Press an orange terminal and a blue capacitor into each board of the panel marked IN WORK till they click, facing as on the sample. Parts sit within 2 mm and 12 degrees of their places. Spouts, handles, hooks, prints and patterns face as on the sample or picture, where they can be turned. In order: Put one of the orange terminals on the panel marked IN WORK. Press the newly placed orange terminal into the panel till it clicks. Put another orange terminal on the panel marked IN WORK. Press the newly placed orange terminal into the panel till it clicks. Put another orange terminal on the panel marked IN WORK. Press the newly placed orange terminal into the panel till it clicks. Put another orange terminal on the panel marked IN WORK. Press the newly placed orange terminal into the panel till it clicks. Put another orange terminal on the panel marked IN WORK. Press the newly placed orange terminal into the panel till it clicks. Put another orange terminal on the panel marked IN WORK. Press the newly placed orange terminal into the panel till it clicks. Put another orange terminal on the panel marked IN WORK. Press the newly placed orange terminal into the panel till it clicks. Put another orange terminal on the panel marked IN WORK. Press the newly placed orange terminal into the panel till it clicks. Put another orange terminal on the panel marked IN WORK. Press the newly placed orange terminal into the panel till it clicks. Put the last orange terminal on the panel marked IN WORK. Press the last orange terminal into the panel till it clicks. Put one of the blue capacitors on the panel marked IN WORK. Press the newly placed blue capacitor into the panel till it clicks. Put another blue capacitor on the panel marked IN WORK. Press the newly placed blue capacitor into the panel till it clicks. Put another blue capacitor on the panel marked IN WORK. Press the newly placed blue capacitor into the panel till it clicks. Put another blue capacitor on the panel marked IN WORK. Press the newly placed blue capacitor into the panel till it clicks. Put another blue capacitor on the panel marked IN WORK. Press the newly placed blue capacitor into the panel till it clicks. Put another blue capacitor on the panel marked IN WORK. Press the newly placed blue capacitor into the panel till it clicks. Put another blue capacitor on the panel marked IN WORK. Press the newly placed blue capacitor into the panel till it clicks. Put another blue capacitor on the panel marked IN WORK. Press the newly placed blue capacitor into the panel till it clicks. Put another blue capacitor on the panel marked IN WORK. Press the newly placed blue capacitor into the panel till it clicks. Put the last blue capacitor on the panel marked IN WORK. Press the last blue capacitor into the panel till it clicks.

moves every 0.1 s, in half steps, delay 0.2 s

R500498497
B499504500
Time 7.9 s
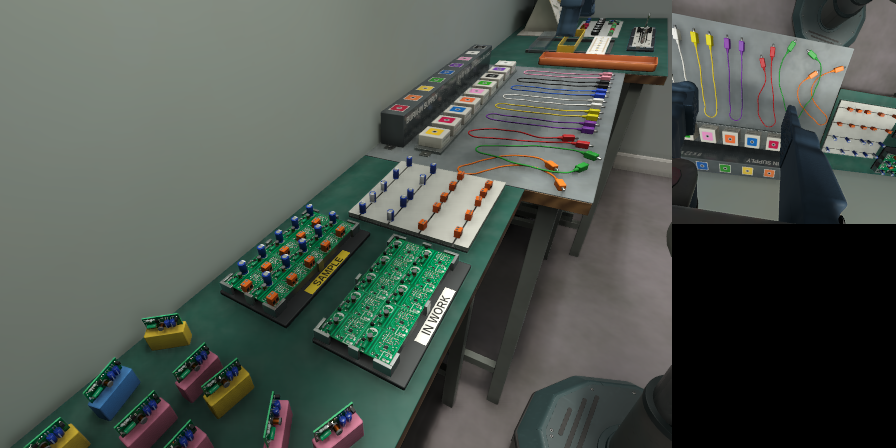C536 R610545455500600499434499425090e632409397

B495514500
B490529500
B486542500
B483552500
B481557500
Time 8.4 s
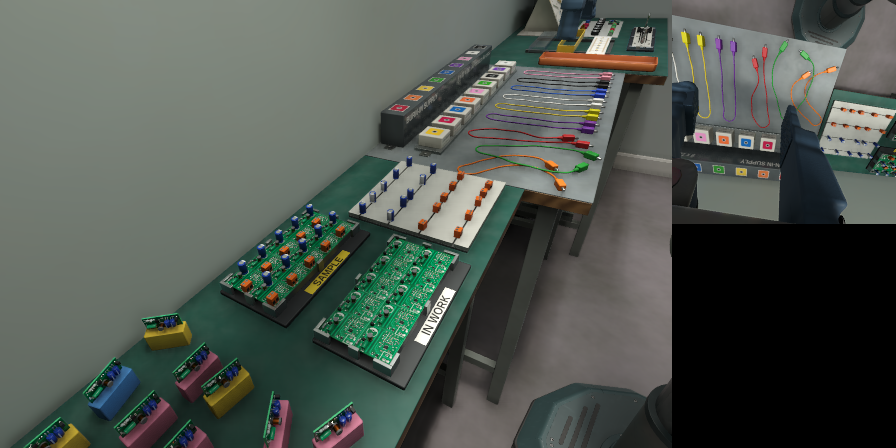C536 R606546445500600499434499425090e628409387

B480558500
B481554500
B484547501
B488536501
B492523500
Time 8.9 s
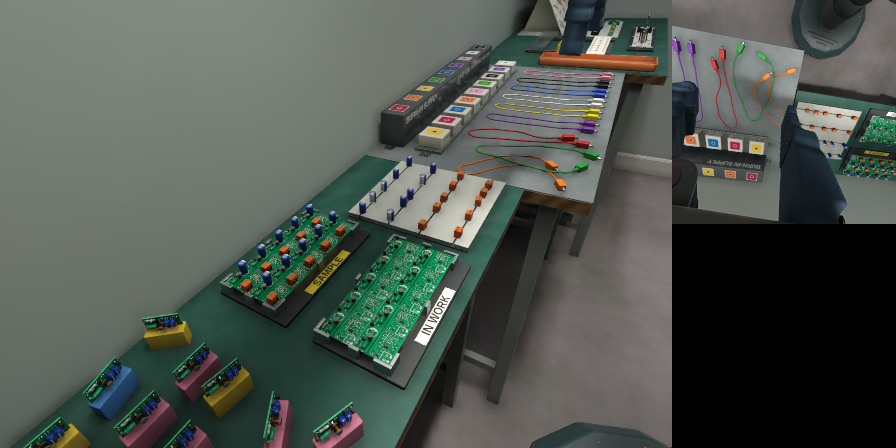C536 R593545415500600499434499425090e616409360

hold
hold
hold
hold
hold
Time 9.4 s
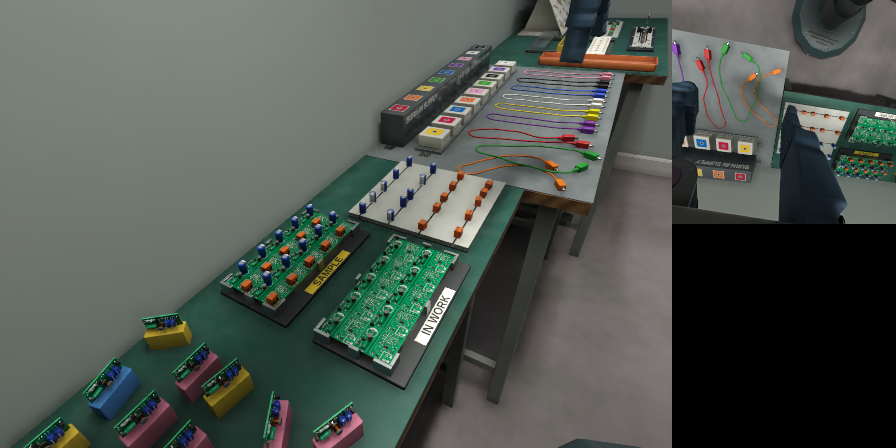C536 R592546412500600499434499425090e614410354

hold
hold
R495498494498504501489
R489500488495510504479
R469506475486524508500
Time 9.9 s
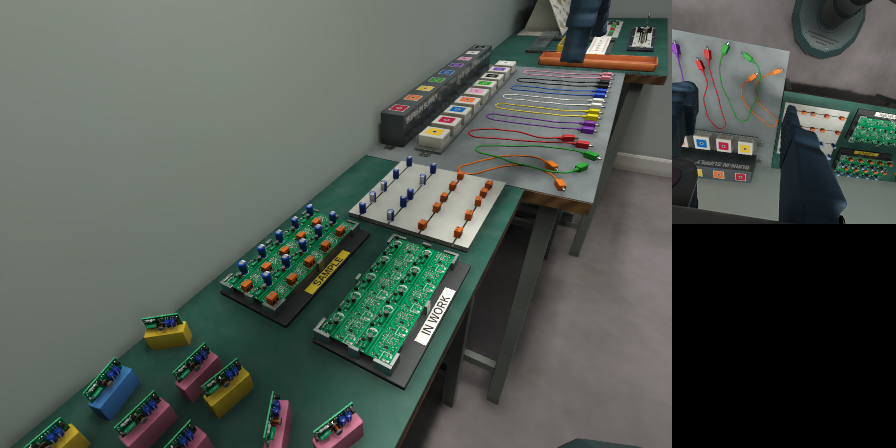C536 R592546411499600498432498426080e614409354

R449514461474538512488
R427528445463552515500
R414540437455562513490
R406550430448568511500
R403556430443566507489
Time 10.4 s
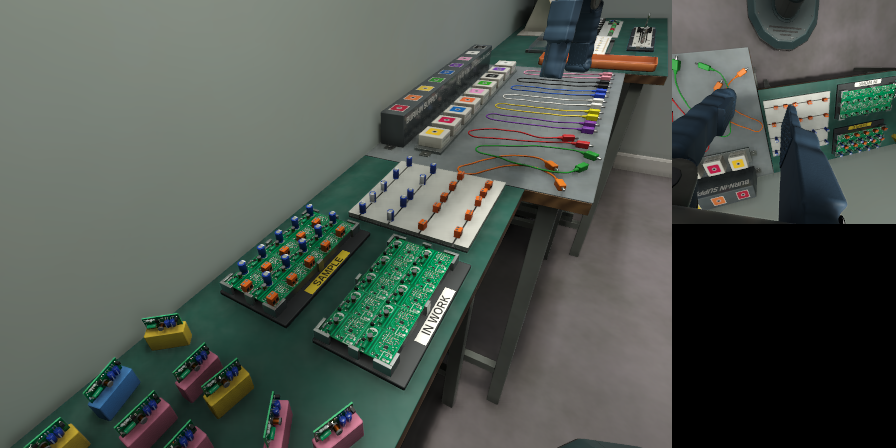C536 R574553400483595473410473465047e609416362

R405564429440564502500
R406570430436560498490
R406576430434556492500
R410578432434552489500
R420578439440542490500
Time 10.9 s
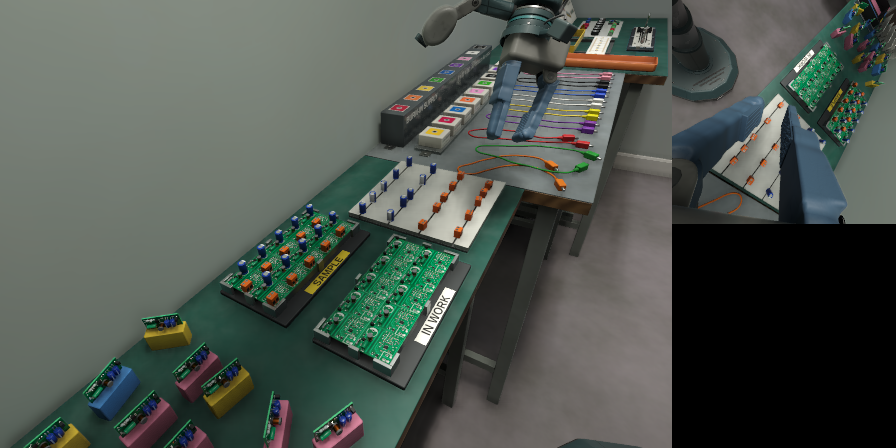C536 R551569385463573443407473527026e596439380

R437572452450532490500
R459556468468520494500
R479538481483512497500
R494522492
R500514497
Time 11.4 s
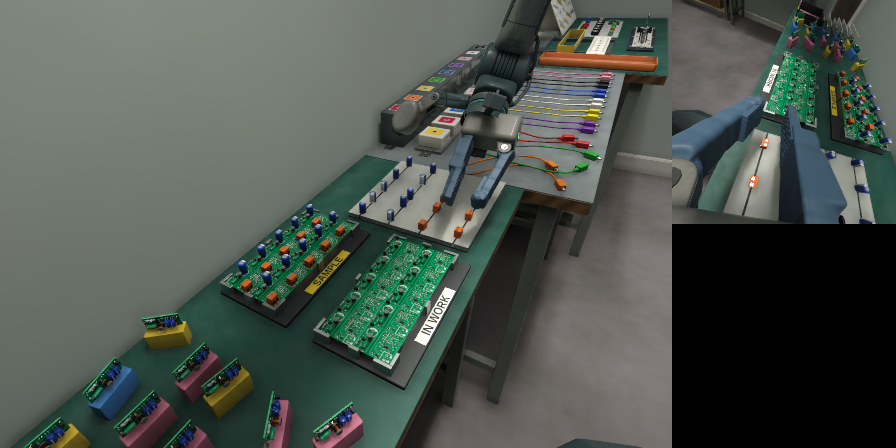C536 R537586375451551429417497555026e585464389

hold
hold
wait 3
R501496494
hold
hold
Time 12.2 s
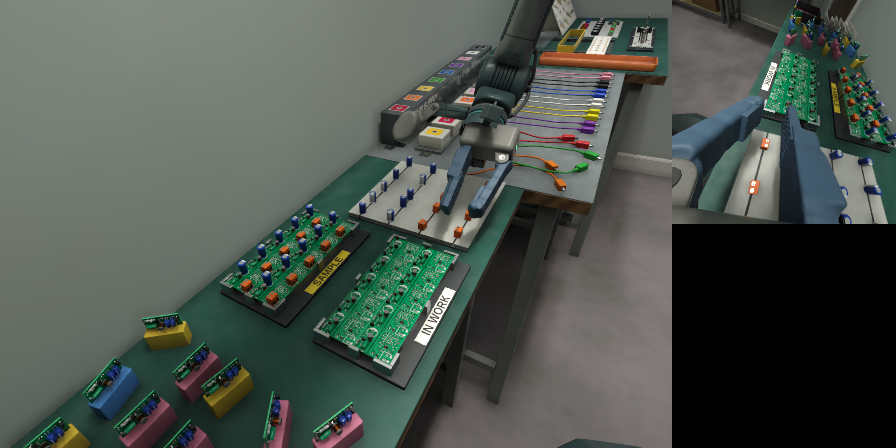C536 R537587375451551430417496555026e585466389

hold
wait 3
R506508501500500500492
R511520502
R511532502
R504538499
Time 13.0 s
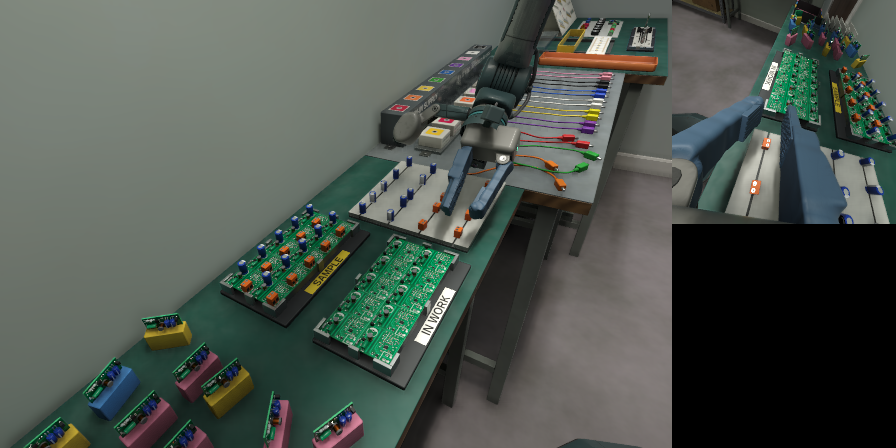C536 R538589375451551430417496555022e586468390

R500536497
R501528494
R504518495
R504512495
R504506495
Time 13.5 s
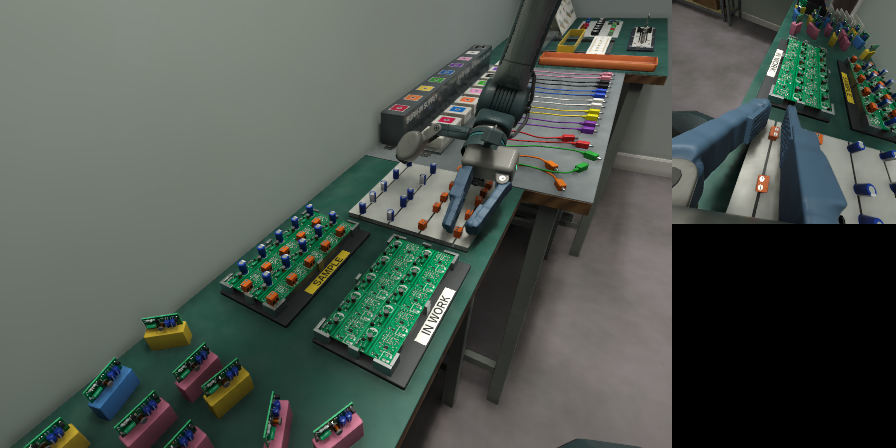C536 R539597375451551430417496555018e585475392

hold
hold
R502498496500500500482
hold
hold
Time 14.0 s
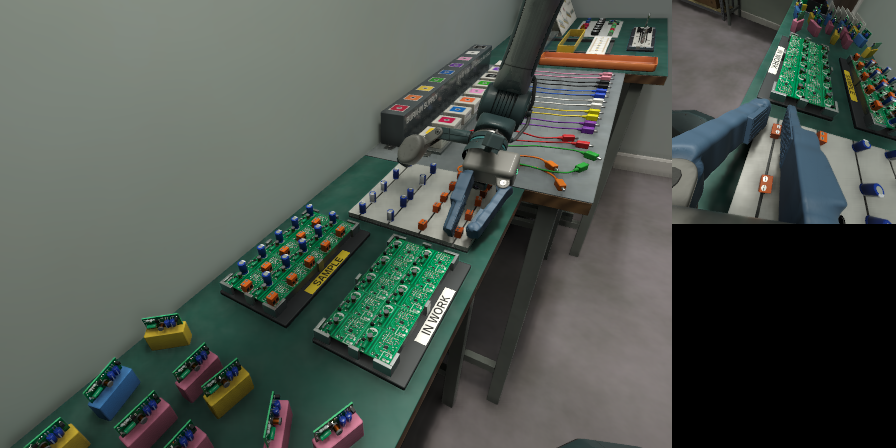C536 R539598375451551430417496556018e585476392

hold
hold
hold
R500496497
R500482497
R500468497
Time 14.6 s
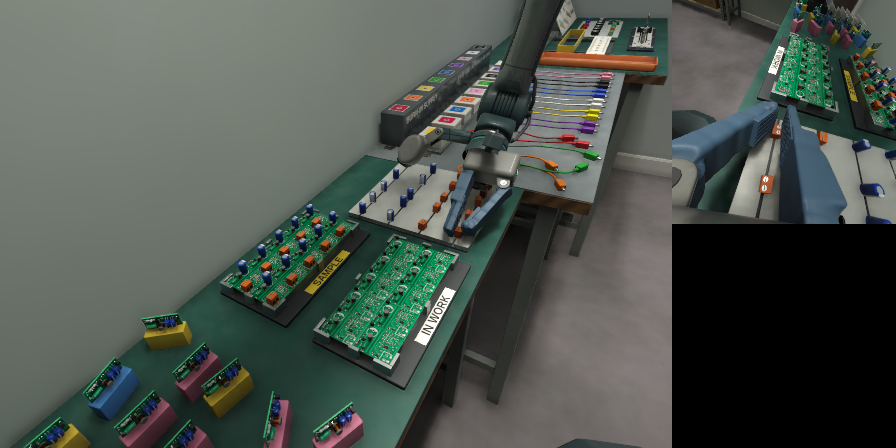C536 R539598375450551430417496556009e585476392

R496460491
R489462478
R474472452500502500500
R461482427
R454492414500502500500
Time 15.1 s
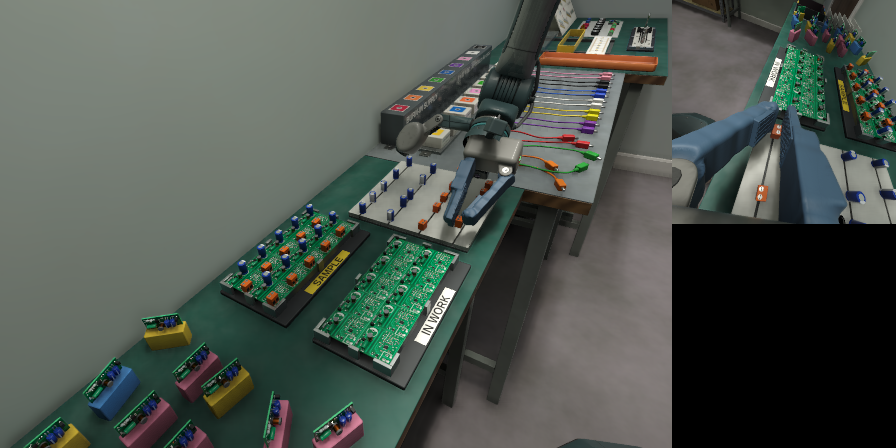C536 R535590369450551430417496556009e583468389

R457502418500504500500
R469508441
R483508467
R496508488
R499506496
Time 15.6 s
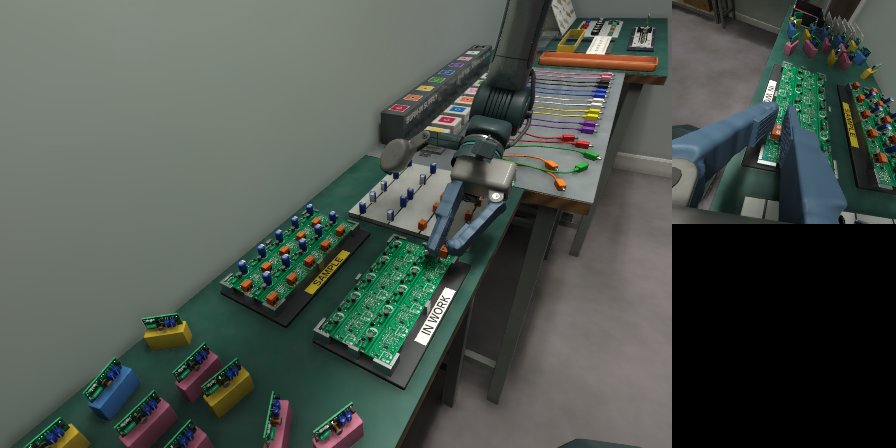C536 R526591354449552431419496558009e573466381

R502502499
hold
R502498499
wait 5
R499502498500504500500
R498504497
R499508498500504500500
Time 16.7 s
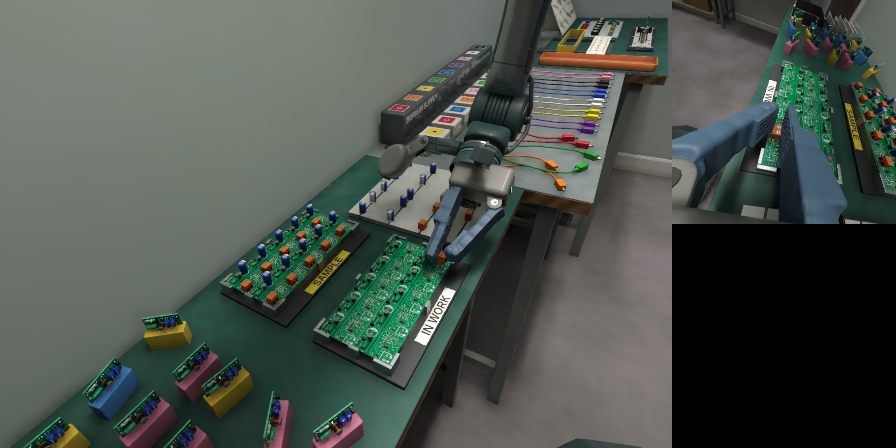C536 R526593354448551432419496559009e572467381

R499510498
R502512499
R502510499
R502506499
hold
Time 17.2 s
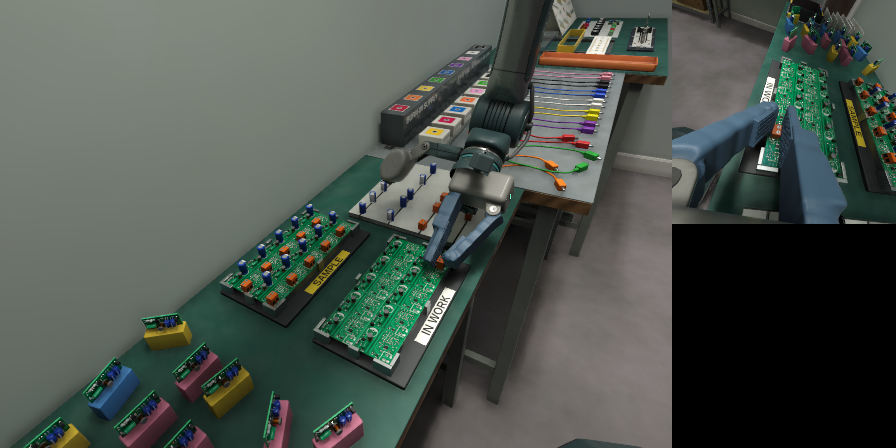C536 R526595354447551433420496560009e572470382

R500500497
hold
R500500497500500500510
R500500497500500500505
hold
hold
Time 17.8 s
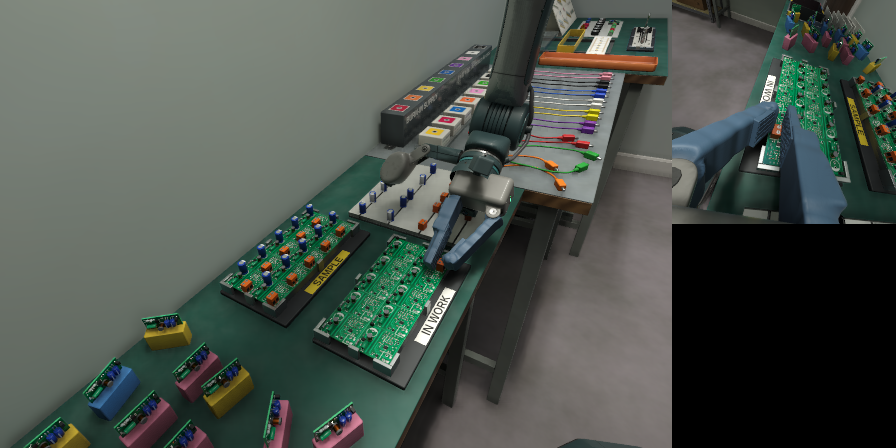C536 R526596354447551433420496560019e572470382

hold
hold
hold
R500496500
R500494500
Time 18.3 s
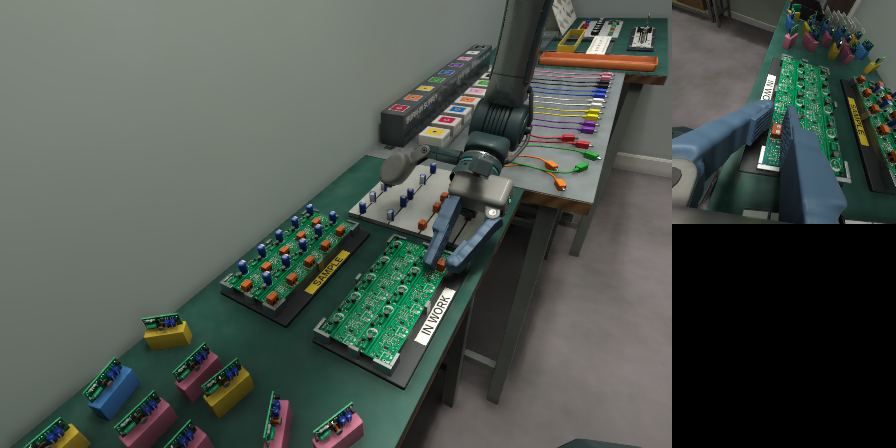C536 R526596354447551433420496560014e572471382

R500486500
R502480499
R507480500
R514484502
R519490506
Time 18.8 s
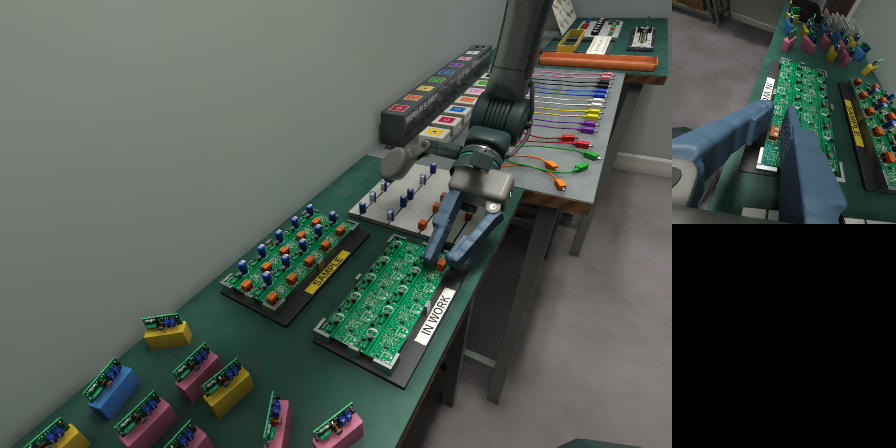C536 R527593354447551433420496560014e572468381

R519498506
R511508502
R505516496
R499522496
R498530494
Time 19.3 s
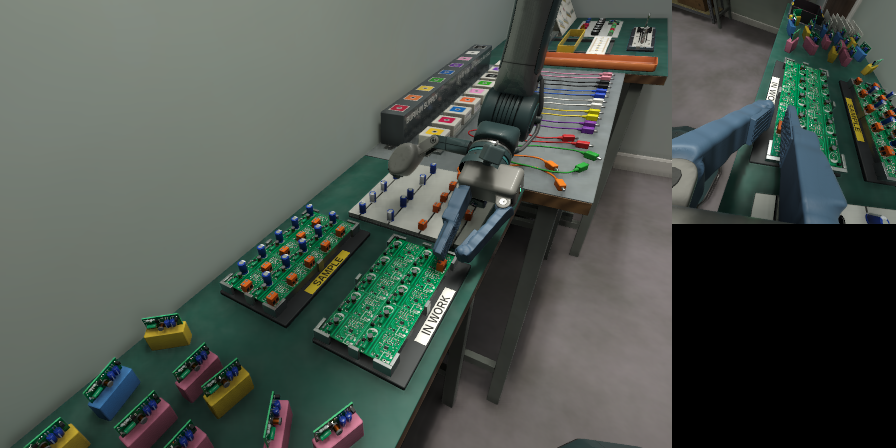C536 R529593355446551432420496560014e575468383

R500530493
R498528494
R499516496
R500504497
R502500496
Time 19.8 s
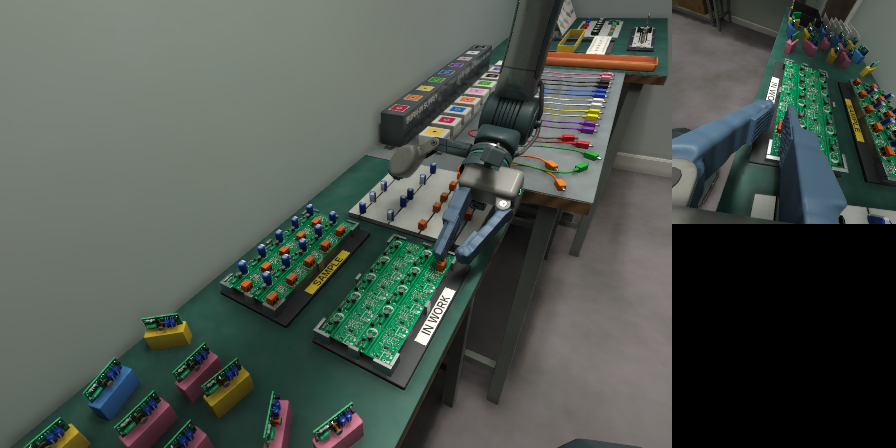C536 R529593355446549432420496560014e575469384

hold
hold
R503490498
R503480498502498499504
R503482500504498499500
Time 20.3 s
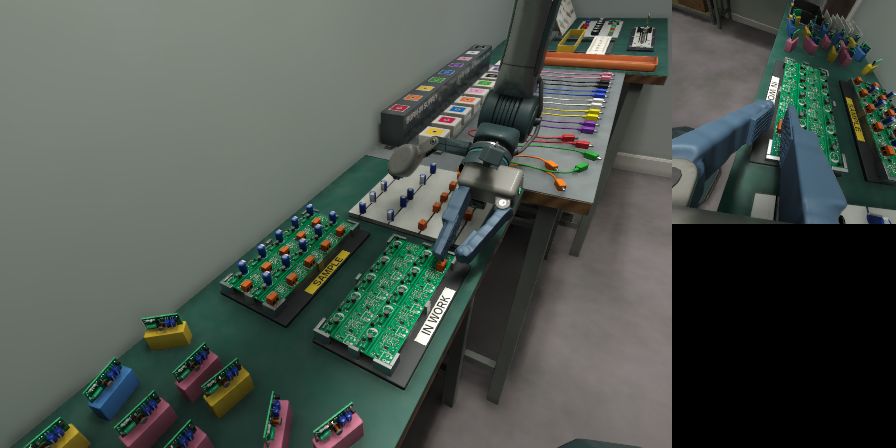C536 R530592355447551433420496560014e575468383

R504494502510494500500
R506500508522482503500
R511500514536470505500
R518502521549456506500
R522502526558444507500
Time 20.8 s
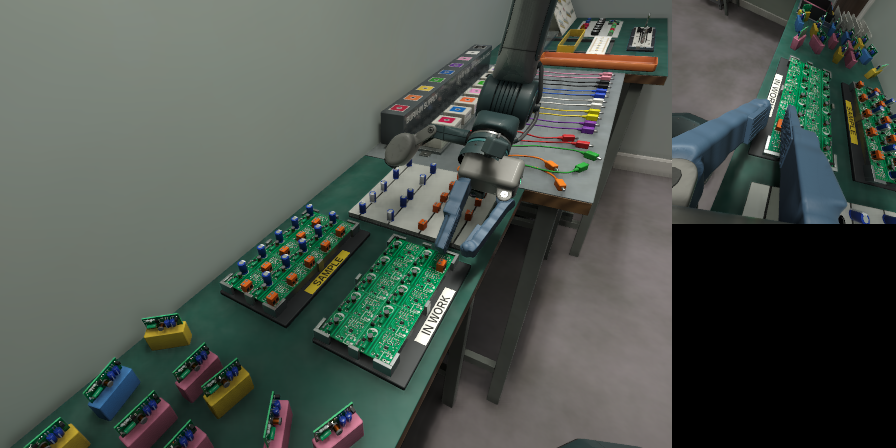C536 R532592358456563436412484545018e575461380

R523502531558434504500
R521502532554430502500
R521502532550428500500
R521502532545426497500
R523500531541422495500
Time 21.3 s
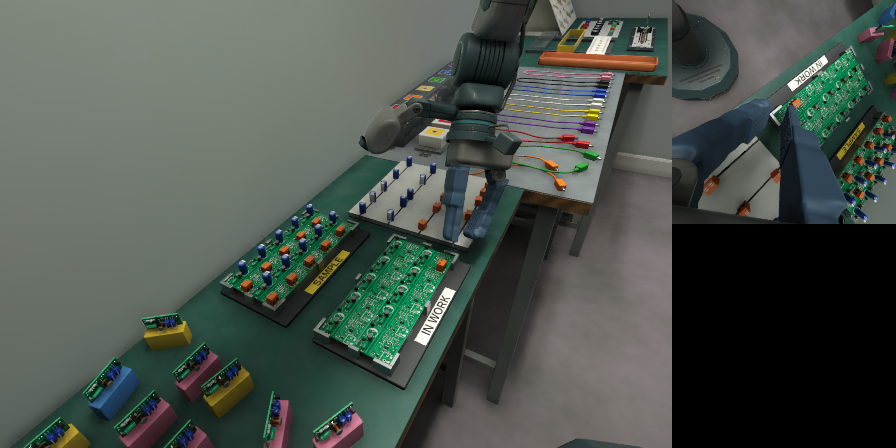C536 R538593365487589457406475476018e571448369

R522500533538420491500
R521500532533420488500
R521498532531420485500
R521498532529420481500
R523498531526420478500
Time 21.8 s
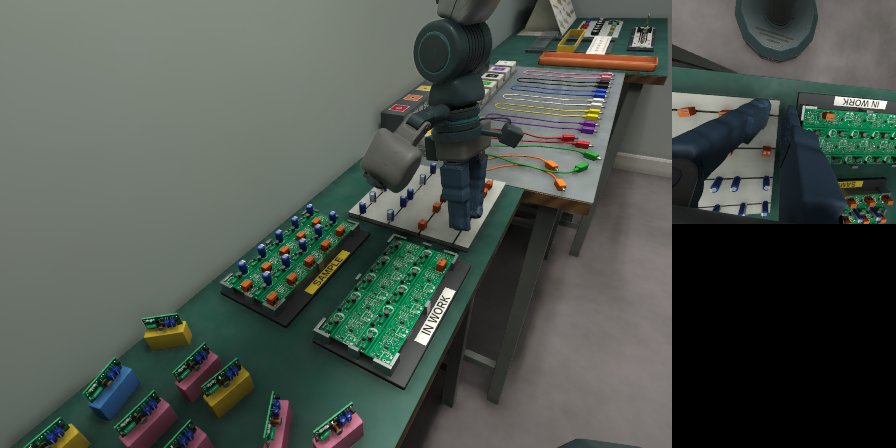C536 R543593374517598489447500416018e564444358

R523498531523420473500
R524496532522420469500
R524496532521422465500
R524496532520424460500
R524496532518428454500
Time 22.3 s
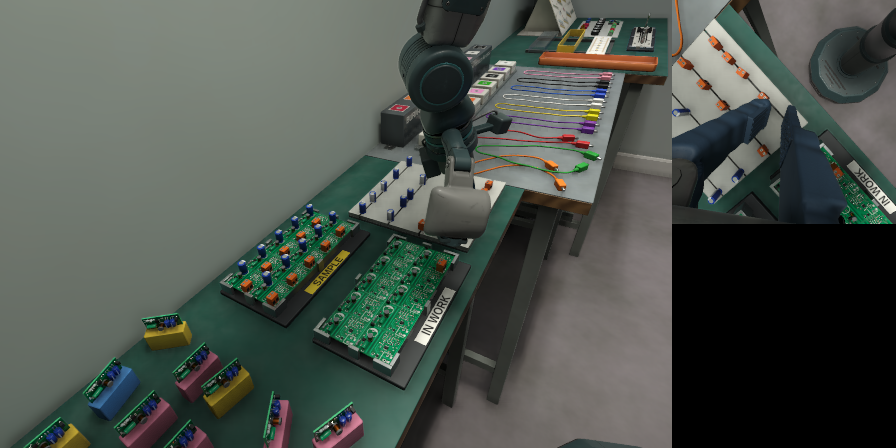C536 R549593383536589527518522404018e556446348

R523494535519430451500
R522494533518434447500
R522494533517438445500
R519496529515450447500
R517500523514462455500
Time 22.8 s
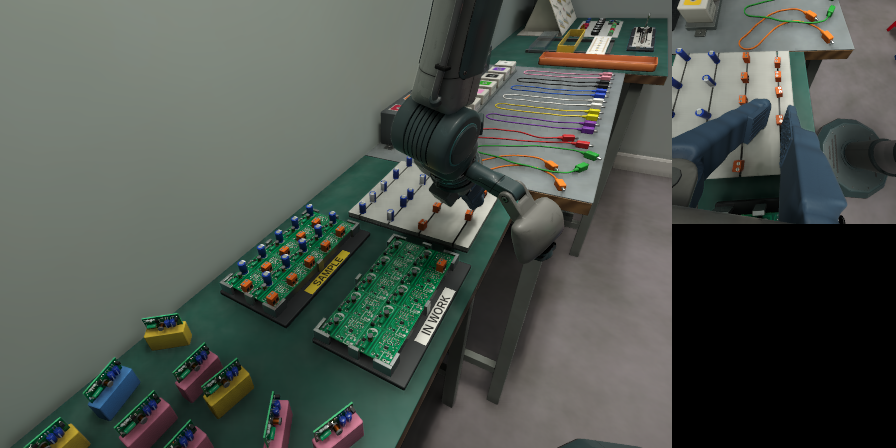C536 R553592390544567560573513433018e546457341

R513504515510476470500
R509506508505488484500
R505506504
R503506500
hold
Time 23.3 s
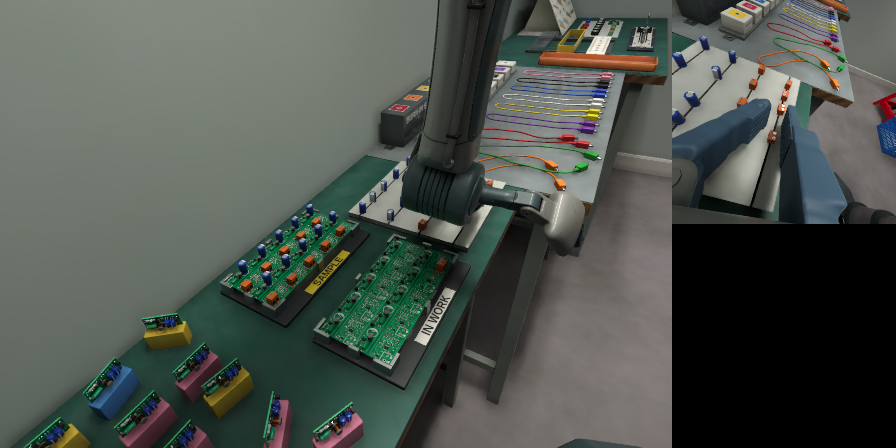C536 R555593394545552573586496449018e542467339

hold
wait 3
R505498504
hold
hold
hold
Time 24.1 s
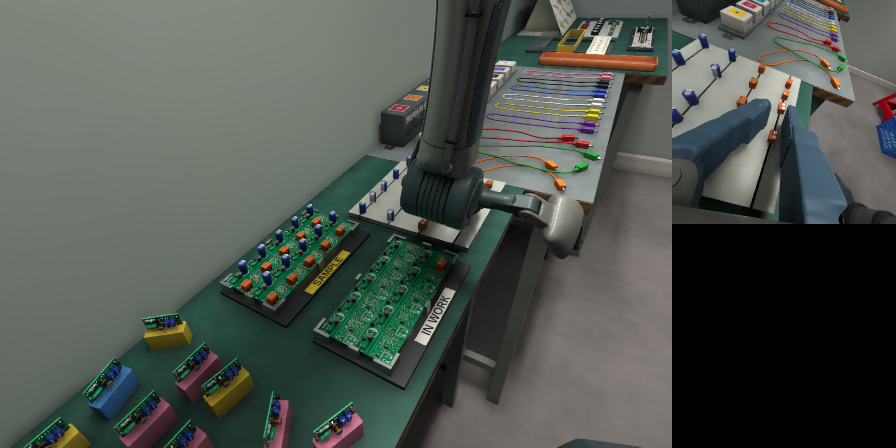C536 R555594394546552573586497449018e542467340

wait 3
R503502498500498500500
R504508495500496500500
R504514495
R500518497500498500500
R498518501
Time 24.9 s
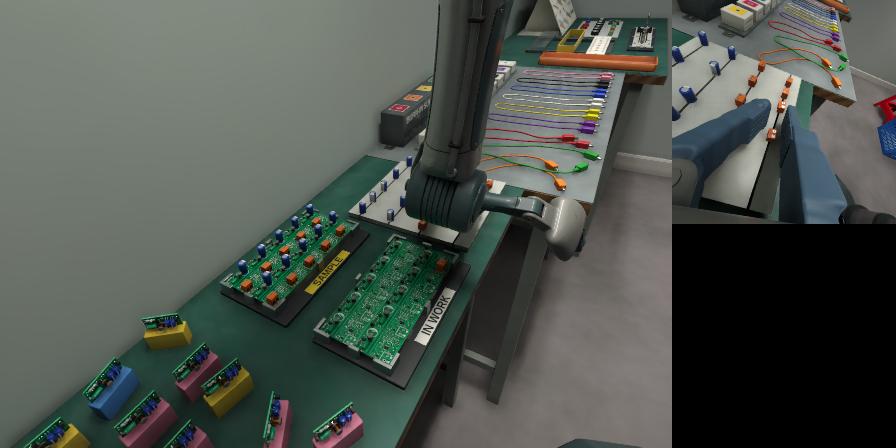C536 R556596394544552573587496450018e541469339

R498512504
R500504503
R501500502500500500482
hold
R502498499
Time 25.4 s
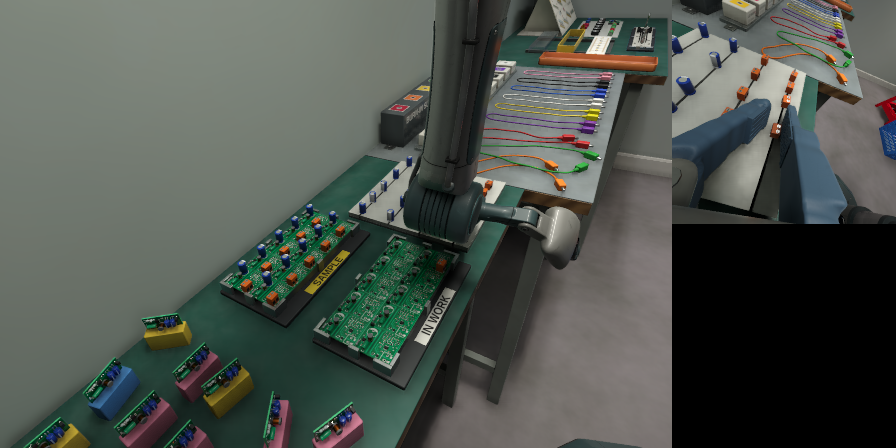C536 R555599394544551574587496450018e540472340

hold
R503496500
R503482500
R503468500
R500460497499502506500
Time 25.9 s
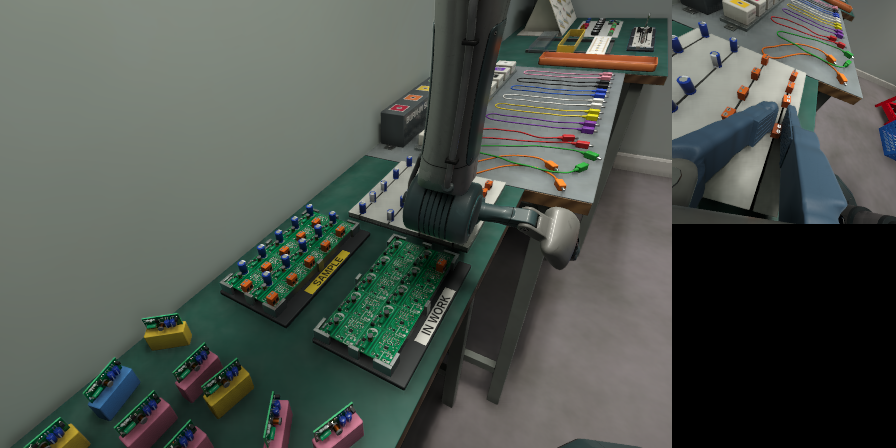C536 R555598394544551574587496450009e541471340

R499462496497508510500
R493472488495518521500
R489484478491530534500
R483494467487544547500
R480500463485556553500
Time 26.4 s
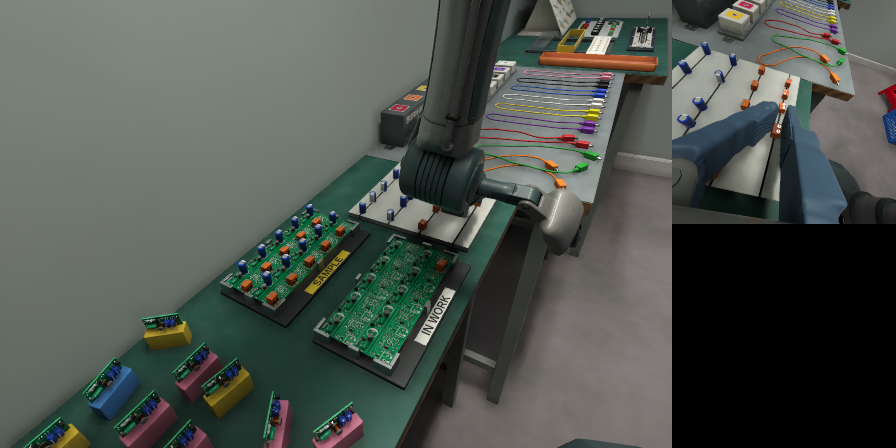C536 R553590391544560567580507440009e544459339

R477502459483564555500
R476502458481568551500
R476502458482572546500
R475502459481574541500
R475502459480576537500
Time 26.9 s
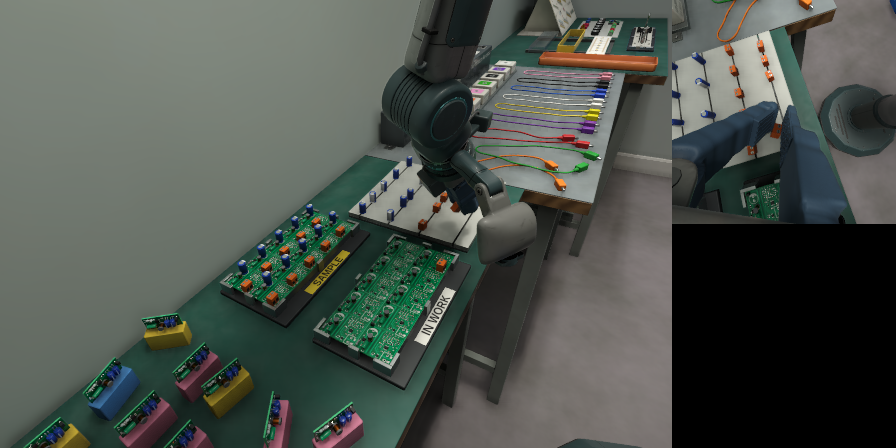C536 R547591381539586533527523406009e553447343

R475500459478580534500
R475500459477580529500
R475500459476580525500
R476500458473582520500
R476498458470582517500
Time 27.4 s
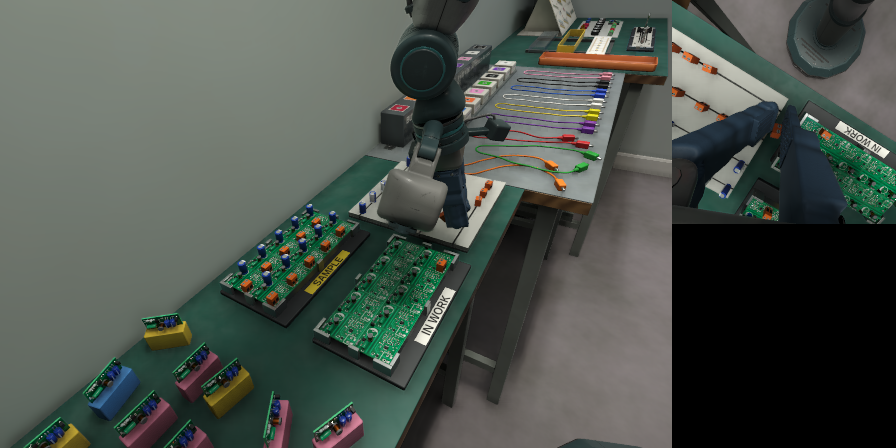C536 R539592370521598493454504411009e560443351

R476498458468582514500
R475498456464580509500
R472498456460578507500
R472496456456576505500
R474496457451574501500
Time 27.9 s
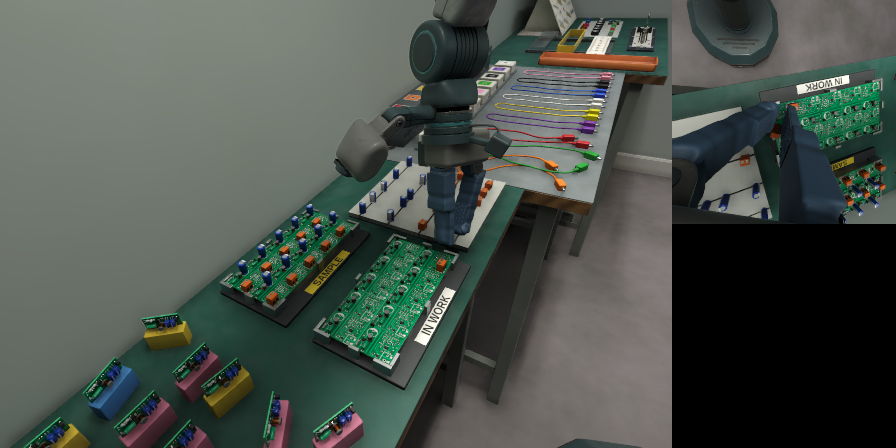C536 R530591358489590457406476474009e565445360

R472494456449572498500
R472494456445568496500
R474494457442562496500
R477498462444552494500
R480502470454540494500
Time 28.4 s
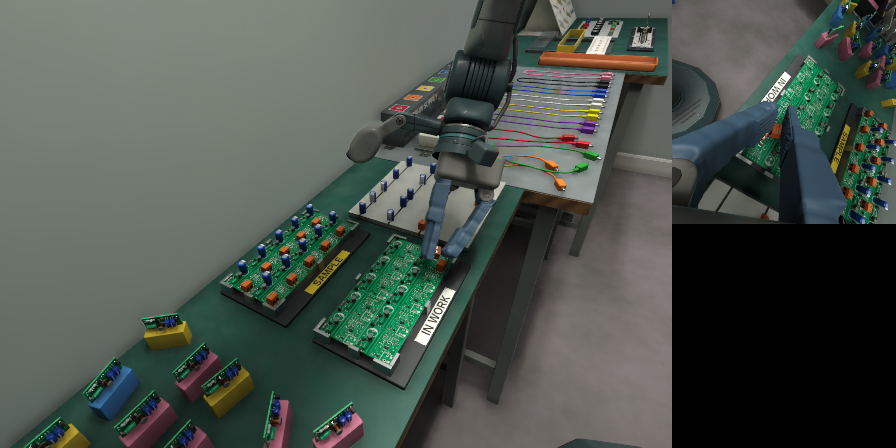C536 R523590348458564436411484543009e567456371

R489508478469524495500
R496510488483512497500
R499510496
R500506497498502501500
hold
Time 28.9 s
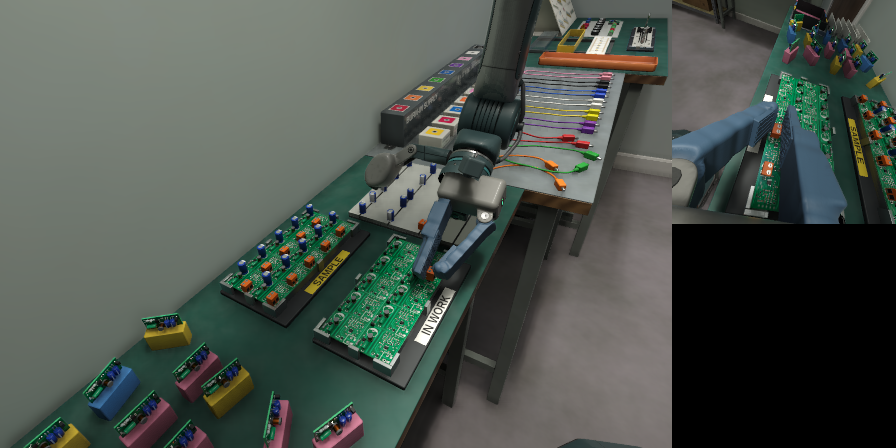C536 R520592345449552431419497558009e566466375

R503500498
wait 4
R500498497
hold
R500498497
hold
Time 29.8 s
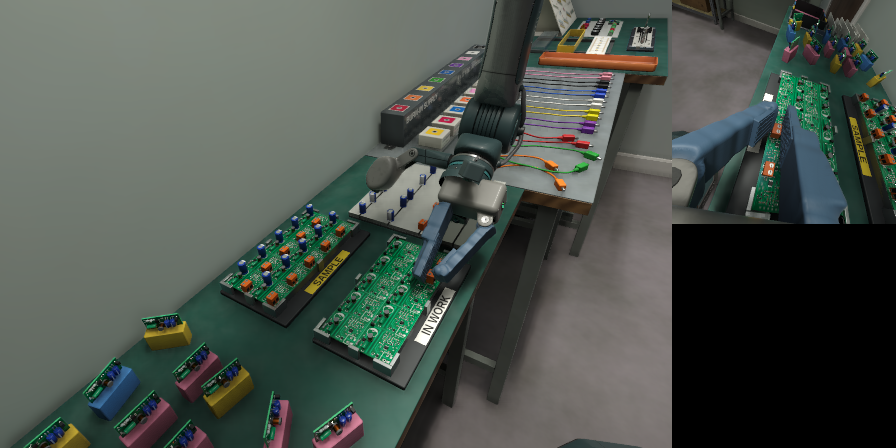C536 R520593345449552431419496558009e566467375

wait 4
R499504498
R498510497
R498514497
R500512497
R502506499
